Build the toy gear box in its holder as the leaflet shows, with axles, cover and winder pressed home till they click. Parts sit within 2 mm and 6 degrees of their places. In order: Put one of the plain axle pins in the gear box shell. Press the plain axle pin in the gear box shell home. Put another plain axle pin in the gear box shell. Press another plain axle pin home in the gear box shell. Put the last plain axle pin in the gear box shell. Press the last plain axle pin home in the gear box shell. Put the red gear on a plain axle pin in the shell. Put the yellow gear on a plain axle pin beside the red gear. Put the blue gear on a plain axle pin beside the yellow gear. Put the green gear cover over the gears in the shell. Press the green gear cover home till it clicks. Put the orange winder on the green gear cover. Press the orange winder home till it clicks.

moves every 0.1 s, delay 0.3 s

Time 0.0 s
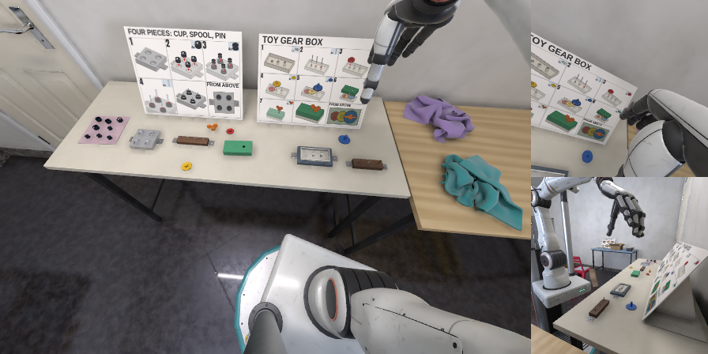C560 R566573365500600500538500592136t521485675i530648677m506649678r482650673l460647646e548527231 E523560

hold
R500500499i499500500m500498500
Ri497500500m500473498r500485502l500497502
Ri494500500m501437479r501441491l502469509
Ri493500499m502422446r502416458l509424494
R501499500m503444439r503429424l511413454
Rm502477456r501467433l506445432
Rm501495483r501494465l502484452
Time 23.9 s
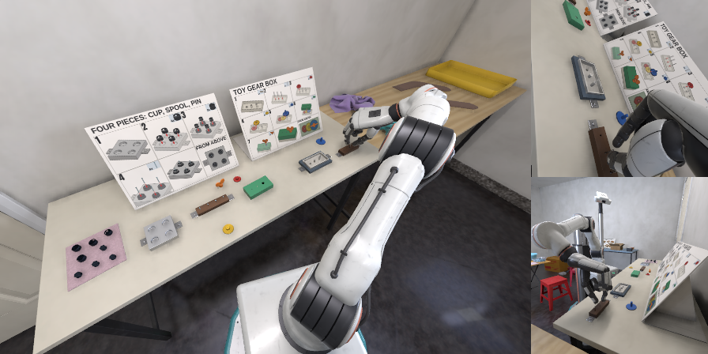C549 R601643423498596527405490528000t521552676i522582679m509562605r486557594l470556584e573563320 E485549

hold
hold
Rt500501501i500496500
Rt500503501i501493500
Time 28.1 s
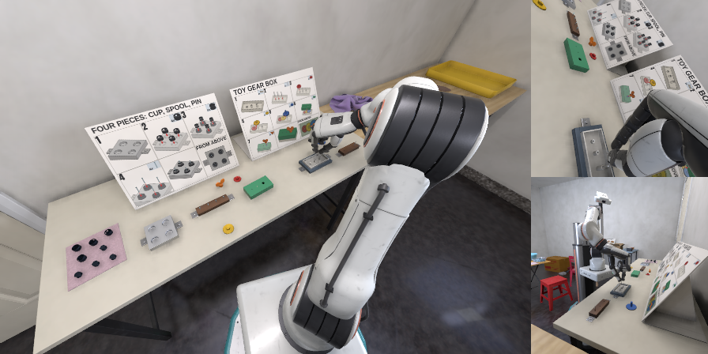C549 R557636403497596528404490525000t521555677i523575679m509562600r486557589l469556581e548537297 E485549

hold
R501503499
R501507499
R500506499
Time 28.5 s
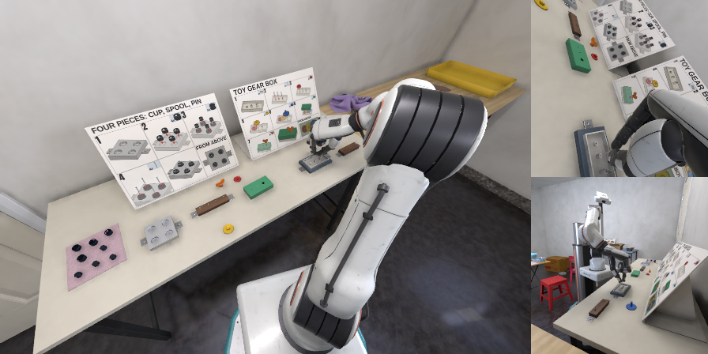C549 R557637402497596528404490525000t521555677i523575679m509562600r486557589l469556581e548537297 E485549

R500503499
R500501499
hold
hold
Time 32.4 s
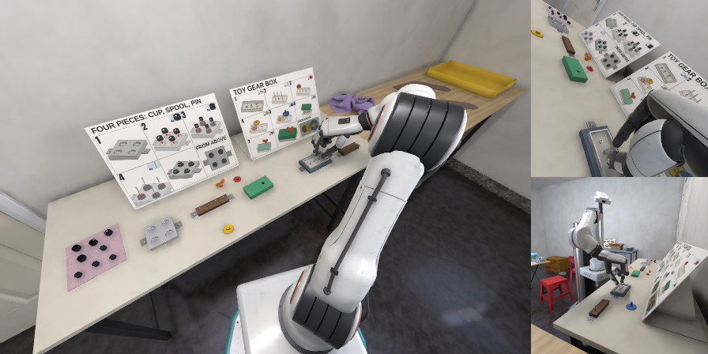C549 R561639402481598510406479526000t521551677i523582679m509562605r486557594l470556584e557545309 E485549

R500500499
R500501499
R500503499
R500505499
R500507499
R500510499
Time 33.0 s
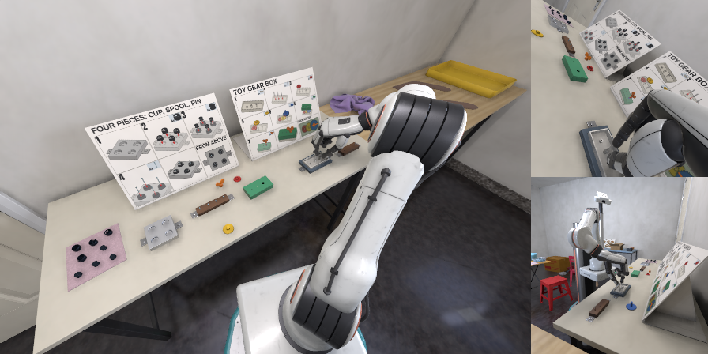C549 R561640402482598510406479526000t521551677i523582679m509562605r486557594l470556584e557545309 E485549

R500511499i500500499
R500512498i500501500
hold
hold
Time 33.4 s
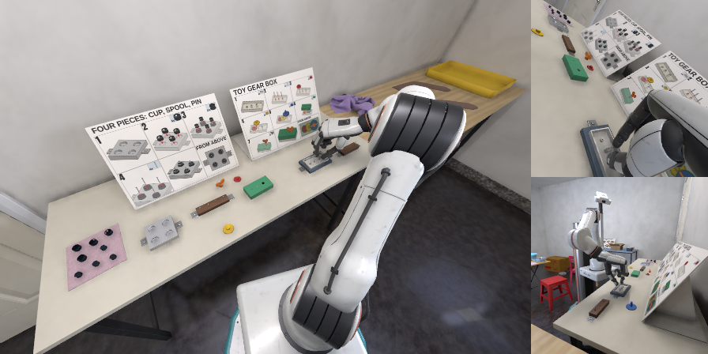C549 R561641402481597511406478526000t521551677i523581678m509562605r486557594l470556584e558546310 E485549

Ri499503501
hold
R500510499
R499506499i499503502
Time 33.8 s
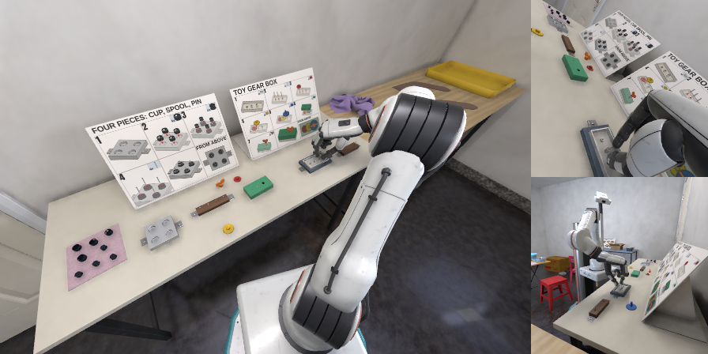C549 R561641402480597511406478527000t521551677i523580677m509562605r486557594l470556584e558546310 E485549

R499500499
R499494499
R501489500
R508486504501500499500
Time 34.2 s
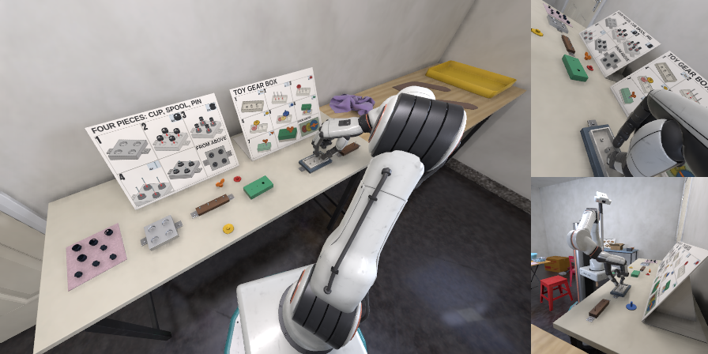C549 R561641402481597511406478526000t521551677i522582678m509562606r486557594l470556584e557546309 E485549

R518488510503500498500i500498499
R529493516504501497500
R536496520504501496500
R541499522504501495500
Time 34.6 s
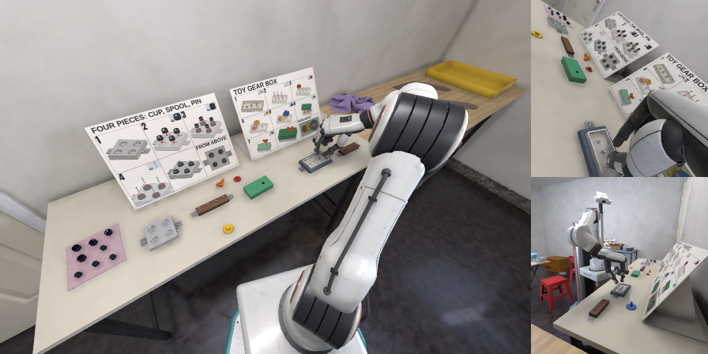C549 R565636404483598513406480526000t521551677i522583679m509562605r486557594l470556584e558546309 E485549

R543500523505502495500
R542500523505502495500
R539500522505502495500
R535500520505501496500
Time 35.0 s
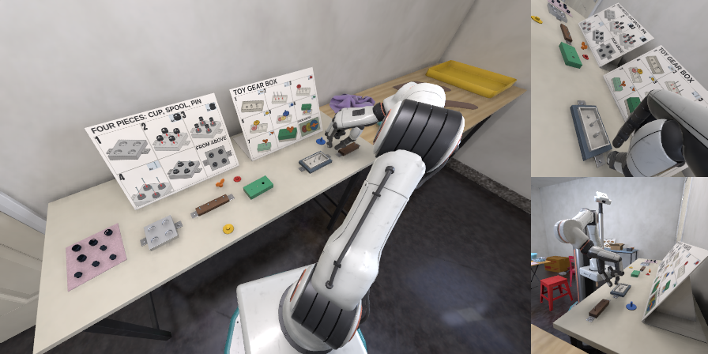C549 R581635413488598517405484526000t521551677i522582678m509562605r486557594l470556584e566554316 E485549

R532501517505501496500
R526501514504502496500
R521502512504502496500
R516503508
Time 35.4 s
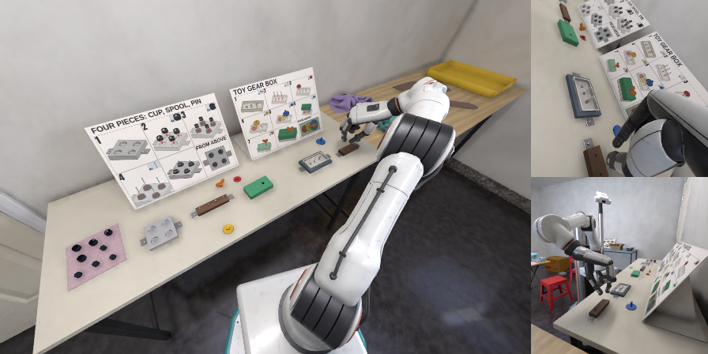C549 R598635422493597523405487527000t521551677i522582678m509562605r486557594l470556584e574565322 E485549

R510504504
R505502502
R501500501501500499500
hold
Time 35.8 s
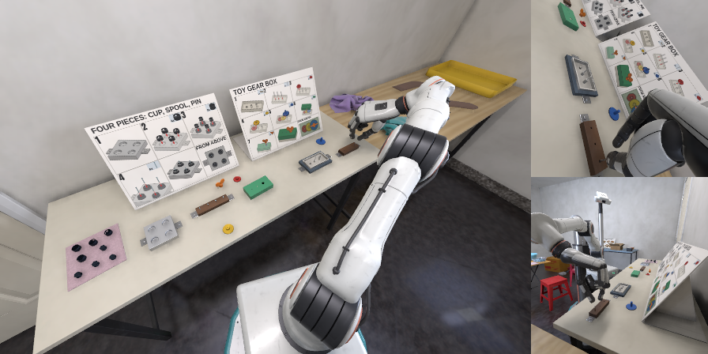C549 R607637427497596527405489529000t521551677i522582678m509562605r486557594l470556584e578571324 E485549

hold
hold
hold
R499502499
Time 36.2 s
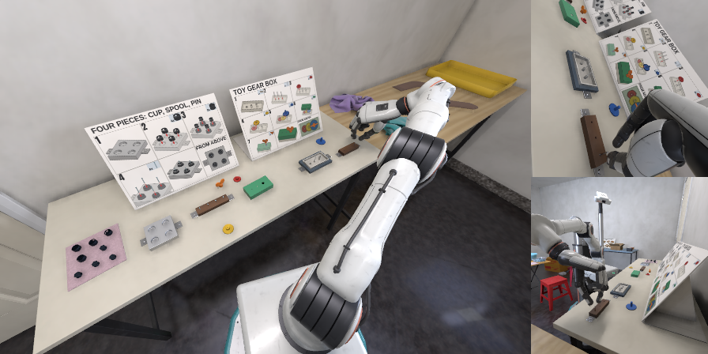C549 R608638428498596527405490529000t521551677i522582678m509562605r486557594l470556584e578572325 E485549

R499506498
R499509498
R499509499
R499508499
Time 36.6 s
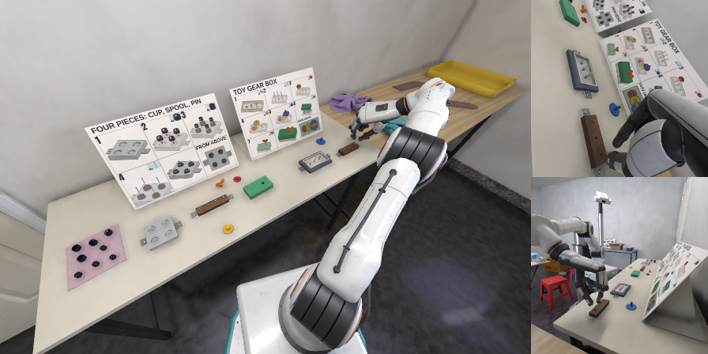C549 R608639428498596527405490529000t521551677i522582678m509562605r486557594l470556584e578571325 E485549

R500507499
R500505499
R499503499
R499501499
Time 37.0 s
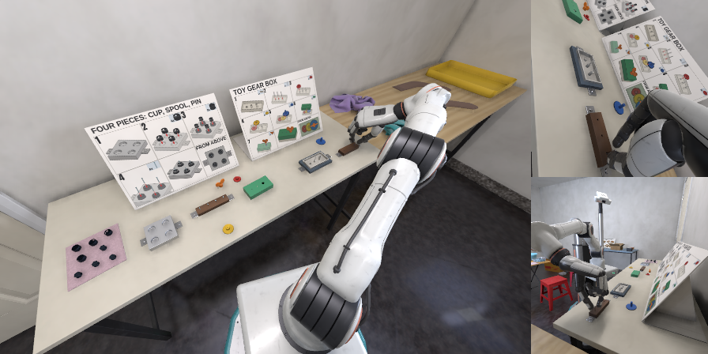C549 R608643427498596527405490528000t521551677i522582678m509562605r486557594l470556584e578572325 E485549

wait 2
Rt500505500i501495500
hold
Rt500505500i501494500
Rt500505500i500495500
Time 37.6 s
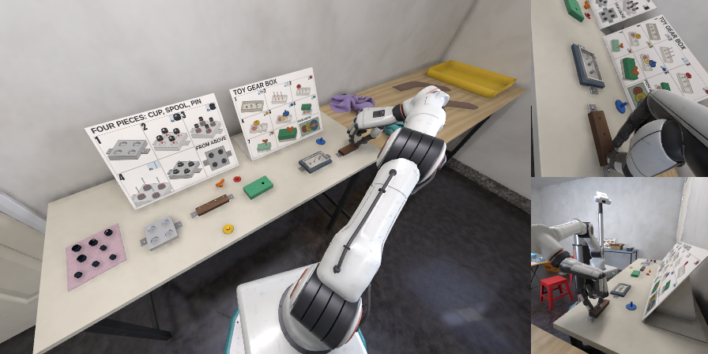C549 R608644428498596528405490529000t521552677i522582678m509562605r486557594l470556584e578572325 E485549

Rt500502499i500497499m500499499r500500499l500500499
Rt501502499m500499497r500500497l500500498
Rm500500496r500500496l500500497
Rm500500496
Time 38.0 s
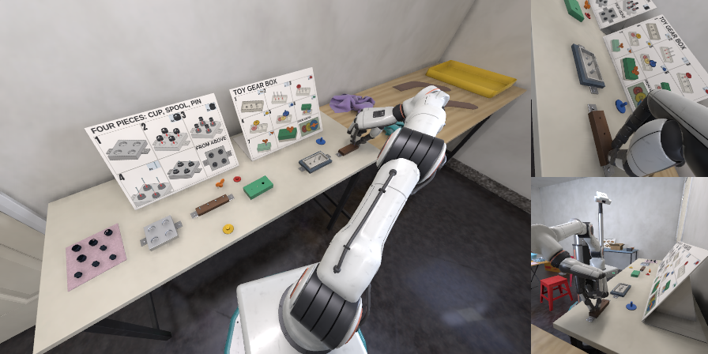C549 R608644428498596527405490529000t521556677i523577679m509562605r486557594l470556584e578572325 E485549

Rr500501498
hold
hold
hold
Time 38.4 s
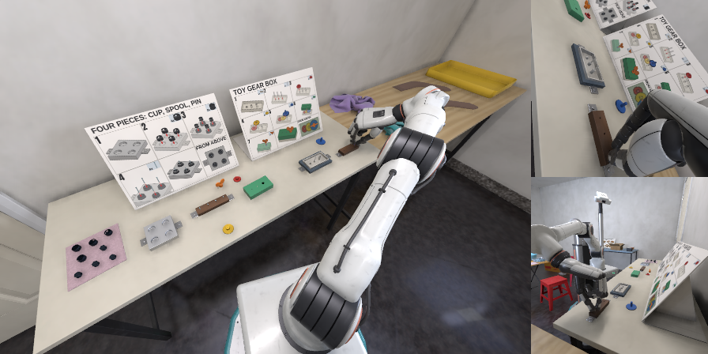C549 R608645428498596527405490529000t521556677i523577678m509562601r486558589l469556581e578572325 E485549

R499498499m500500499r500500499l501501499
R499496499
R499494499
R500493499
R500492499
R499490499
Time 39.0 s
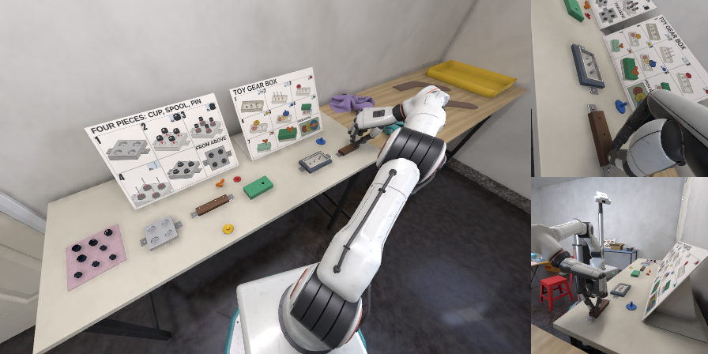C549 R607644428498596527405490529000t521555677i523577678m509562600r486558589l470557580e578572325 E485549

R499487499
R499487499
R500492499
hold
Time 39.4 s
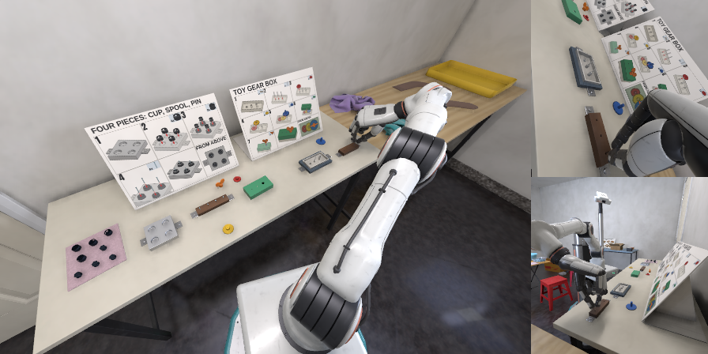C549 R607640427498596528405490529000t521555677i523577678m509562600r486558589l470557580e578571324 E485549

hold
R499499499
hold
hold
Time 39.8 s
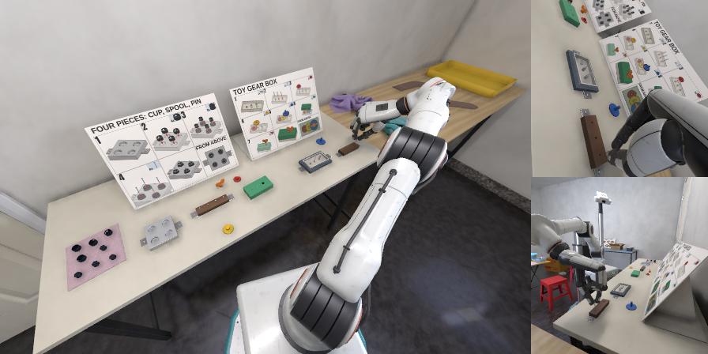C549 R608638428498596527405490529000t521555677i523577678m509562600r486558589l470557580e578571324 E485549

hold
R499498498
hold
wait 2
R491492495
